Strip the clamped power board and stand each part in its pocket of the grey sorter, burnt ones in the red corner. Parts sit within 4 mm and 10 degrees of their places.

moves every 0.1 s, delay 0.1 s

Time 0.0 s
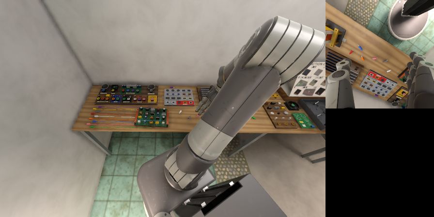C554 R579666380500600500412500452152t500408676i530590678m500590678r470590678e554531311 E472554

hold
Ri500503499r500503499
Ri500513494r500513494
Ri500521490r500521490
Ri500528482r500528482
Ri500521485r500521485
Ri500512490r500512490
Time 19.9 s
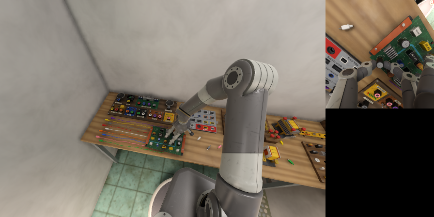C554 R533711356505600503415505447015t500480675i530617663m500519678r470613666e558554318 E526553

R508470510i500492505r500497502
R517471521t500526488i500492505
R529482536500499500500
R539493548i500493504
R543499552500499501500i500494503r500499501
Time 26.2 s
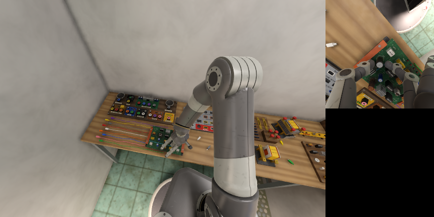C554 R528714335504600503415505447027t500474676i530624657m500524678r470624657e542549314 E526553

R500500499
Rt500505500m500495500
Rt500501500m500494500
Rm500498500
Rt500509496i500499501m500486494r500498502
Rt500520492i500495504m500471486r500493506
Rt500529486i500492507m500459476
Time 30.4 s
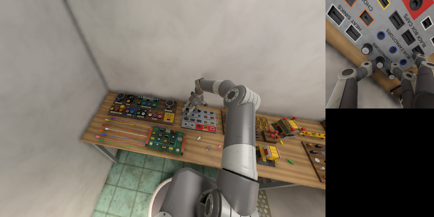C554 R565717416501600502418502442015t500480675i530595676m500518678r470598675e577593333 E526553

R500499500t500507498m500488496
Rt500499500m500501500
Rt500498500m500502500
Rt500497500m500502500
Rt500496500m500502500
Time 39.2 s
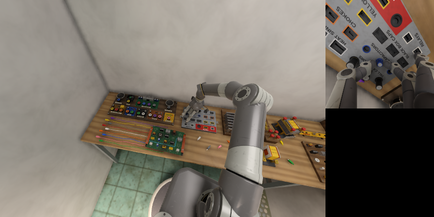C554 R563718403495600497418495443019t500478675i530600674m500520678r470600675e583588330 E526553

R497472497500501500500t500499501i500518487r500518487
R490466492500502500500i500513490r500513490
R474470480500504500500i500508494r500508494
R457480466500505500500
R449491459500505500500i500502498r500502498
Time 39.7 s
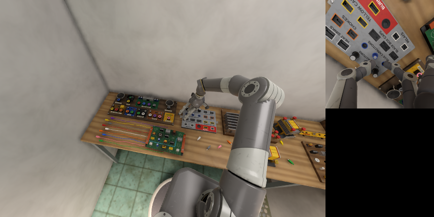C554 R558704399495600498416495446020t500477676i530622659m500521678r470622659e581575325 E526553

R448497458499506500500
R448500458499507500500e476479495
R448500458499506500500
R448500458500506500500
R448500458500506500500
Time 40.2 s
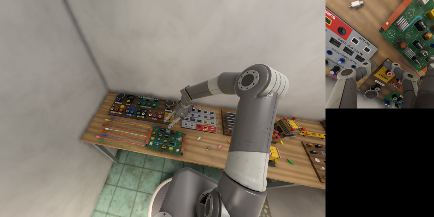C554 R530702376496600499411496455021t500477676i530624657m500521678r470624657e569560321 E526553

R448500458499506500500
R448500458499506500500
R449503458500506500500
R451507459500506500500
R465517471499504500500
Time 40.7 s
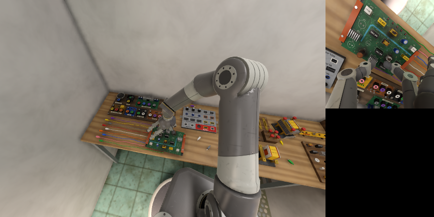C554 R502703352496600500406497467021t500477676i530624657m500521678r470624657e547552317 E526553

R482526485499502500500
R494526496
R499519499
R500512500
R501507500
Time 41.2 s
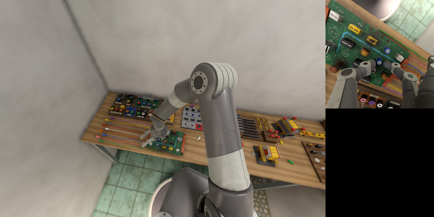C554 R492714343497600499404497471021t500477676i530624657m500521678r470624657e534558320 E526553

R500503501
R500501500
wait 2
Rt500505500m500496500
hold
Rt500505500
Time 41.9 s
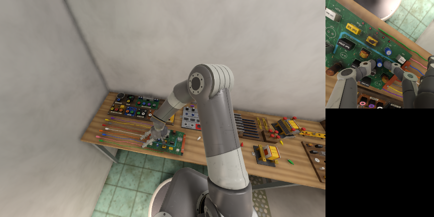C554 R492716344497600499405497471020t500477676i530624657m500520678r470624657e533559321 E526553

Rt500505500m500496500
Rt500500499m500496501
Rt500504498m500494498
Rt500515493i500495505m500479490r500495505
Rt500525488i500493506m500466480r500493506
R501497500t500528486i500493506m500462477r500493506
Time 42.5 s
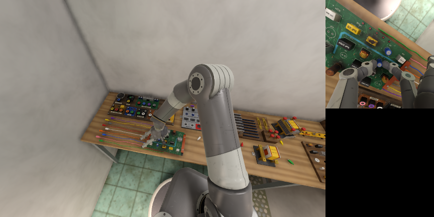C554 R492716344497600499405496471010t500482675i530623658m500515677r470623658e533559321 E526553

R500492500i500491507r500491507
R500485500i500493505m500462478r500493505
R501479500i500496503r500495503
R507475504i500498501
R519475511
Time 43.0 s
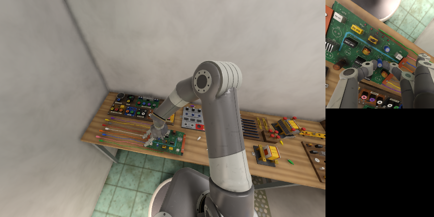C554 R492709344497600499405497470008t500483675i530608671m500515677r470606672e536555318 E526553

R534480521
R546489531500499500500t500526487i500497502r500505497
R553496535i500495503
R555500536
R555501536500499500500
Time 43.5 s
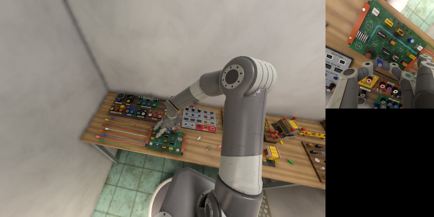C554 R514701359497600499405497469008t500483675i530605672m500515677r470606671e553552316 E526553

R556500536
R556500535i500498501
R555500536500499500500
R554500536
R555500536i500498501
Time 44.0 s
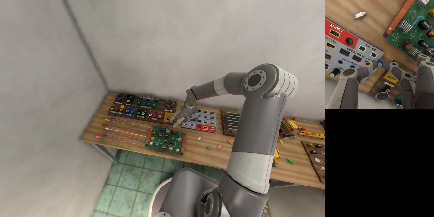C554 R544702379496600498406496467008t500483675i530602674m500515677r470608670e574559319 E526553

R555501535501499499500
R555502535
R549508532
R538518525
R525525516500499499500i500498501m500462477
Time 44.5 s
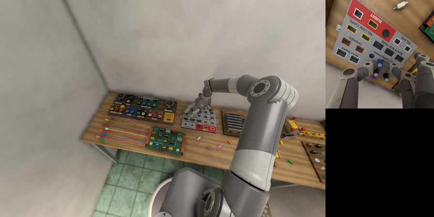C554 R572704398496600499406496467008t500483675i530600674m500515677r470608670e586572322 E526553

R510526507
R501522502
R499516500
R500509500501500500500
hold
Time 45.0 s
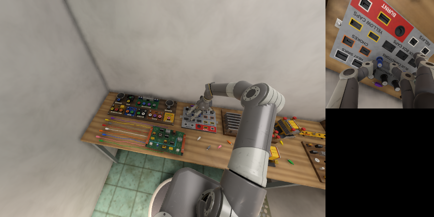C554 R577716401497600498406496466008t500483675i530599675m500515677r470608670e588584326 E526553

hold
hold
hold
R499501500
R499503500500500501500
R500506500
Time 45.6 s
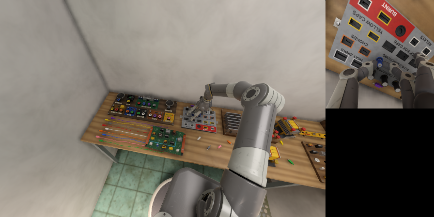C554 R577716401496600499406496466008t500483675i530599675m500515677r470608670e588584326 E526553

R501507500
R500505499
hold
hold
hold
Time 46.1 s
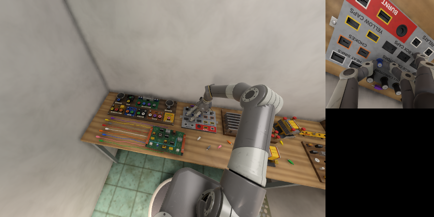C554 R577719401496600499406495466008t500483675i530599675m500515677r470608670e589586327 E526553

R500499500t500520491m500470484
Rt500507498m500489496
Rt500499500m500501500
Rt500498500m500502500
Rt500497500m500502500
Rm500502499
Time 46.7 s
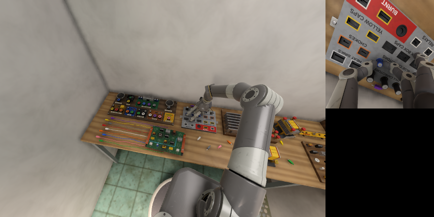C554 R577718401496600499406495465013t500481675i530599675m500518678r470608670e589586327 E526553

R500499500m500501500
R500494500t500493500i500511494m500507500r500507495
R500486500i500515491r500511491
R498475499500501500500i500519487
R494467497500503500500t500496500i500514489r500509493
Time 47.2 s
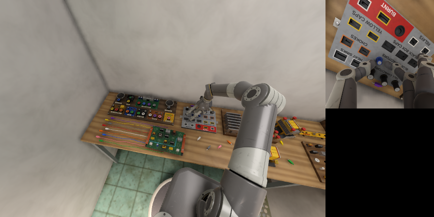C554 R576714401496600499406495466026t500475675i530609669m500524678r470614666e589584326 E526553

R478469488500505500500i500510492m500502500r500508493
R460477478500507500500i500508494r500508493
R448488472499508500500r500508493
R445496471499508500500r500509492
R445500471500509500500i500501499r500508493
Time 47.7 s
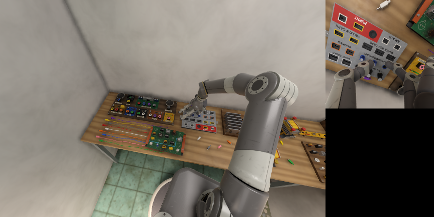C554 R558702391496600499403496477031t500472675i530624658m500526678r470620662e582568321 E526554

R445500470500509500500r500504496
R444499469499509500500
R444499469499509500500r500499500
R445500470500509501500r500500499
R445500470500509501500r500501500
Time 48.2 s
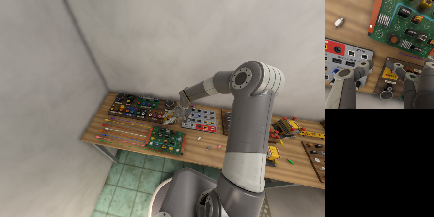C554 R528702374496600500400496495031t500472675i530623659m500526678r470624657e564557320 E526553

R445500470499509500500r500501500
R445500470499509500500
R445500470500509500500
R445500470500509500500
R446504470500508500500
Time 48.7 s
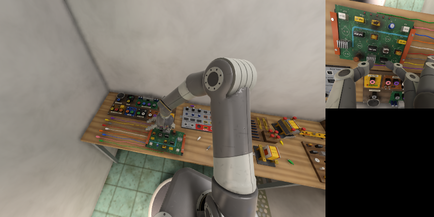C554 R498702357496600501401496512031t500472675i530623659m500526678r470625657e542552317 E526553

R450510472500507500500
R466519481500505500500
R485527492500503500500
R497525499
R501518500
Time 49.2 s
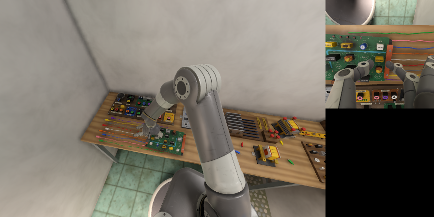C554 R480712346497600501403497523031t500472675i530623659m500526678r470625657e522556315 E526554

R501511500500500501500
R500507500
hold
hold
hold
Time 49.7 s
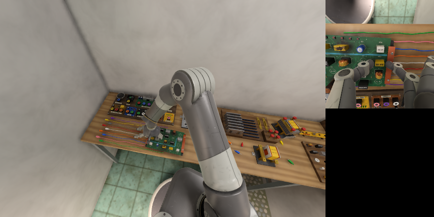C554 R480717346497600501403496523031t500472675i530623659m500526678r470625657e520561318 E526553

hold
Rt500502500m500498500
Rt500504500m500496500
hold
Rt500504500m500496500
Rt500504500m500496500
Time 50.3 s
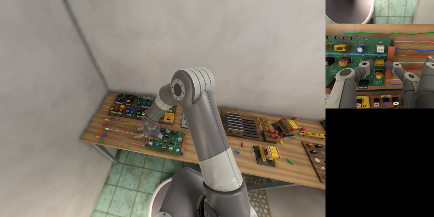C554 R480716346496600501403496523024t500475676i530623659m500523678r470625657e520560318 E526553

Rt500499500m500496500
Rt500507498i500500499m500489496r500499501
Rt500517493i500497502m500474488r500495504
Rt500527488i500494505m500461479r500491507
R501496500t500527488i500493505r500492507
R501491500i500494504m500461479r500492506
R500481500i500496503r500492506
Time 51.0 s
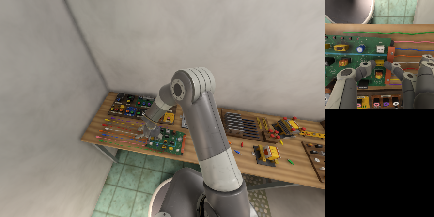C554 R480716346496600501403496523019t500478675i530614666m500520677r470617663e520560318 E526553

R501475499i500499501r500492506
R505468501r500492505
R511463503r500493504
R528466508r500497502
R546475512499499500500i500499500r500495502
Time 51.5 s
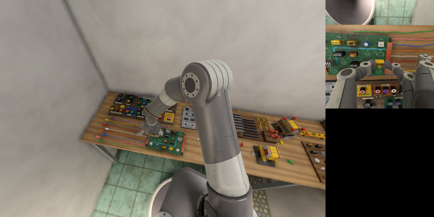C554 R482701347496600502403496523019t500478675i530609670m500520677r470606671e528550312 E526553

R557486517
R561495518500499500500
R562500518i500496502r500495502
R562500518i500493504r500494503
R562500518
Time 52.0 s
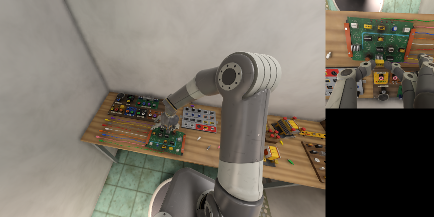C554 R512694356496600501402496521019t500478675i530607671m500520677r470600674e549545310 E526553

R562500518500499499500i500494503
R562501517
R562501518
R562500518500499500500i500497501
R562499518
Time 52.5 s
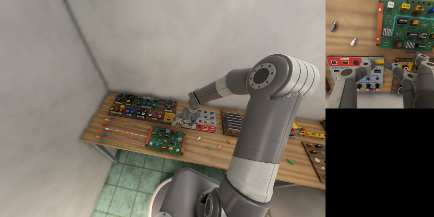C554 R545694367496600501402496520019t500478675i530598675m500520677r470595676e569547309 E526553

R561500517
R561500518500499499500i500498501
R562501518
R561501518
R558508517
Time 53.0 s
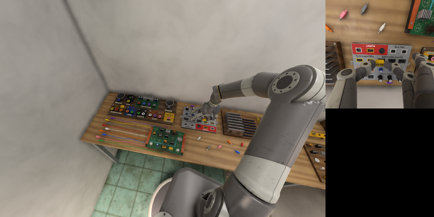C554 R579694377496600501402496518019t500478675i530595676m500520677r470595676e587554308 E526553

R552517515
R534530509
R513540504
R500538500
R497528500501499499500
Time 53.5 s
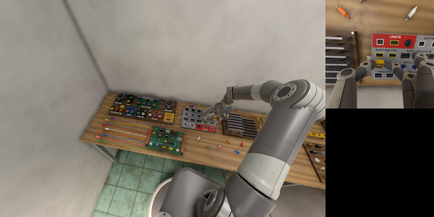C554 R601707384496600500402496518019t500478675i530594677m500520677r470595676e598569313 E526553

R499519500
R500513499
R499506500
R499502500
hold
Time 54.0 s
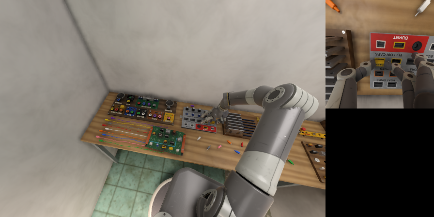C554 R601717384497600501402497517019t500478675i530594677m500520677r470595676e599575316 E526553

hold
R500501500500500501500
R500502499
R500503499500501501500
R500504500
